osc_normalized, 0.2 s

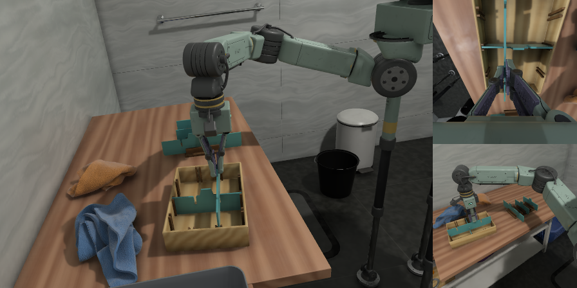R 767 153 107, 0 0 -100, 98 -21 0, 3. Camera 872 850 517, -14 -88 -45, -97 20 -10

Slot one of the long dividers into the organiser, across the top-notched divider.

[0.000, 0.000, -0.031, 0.000, 0.000, 0.000, 1.00]
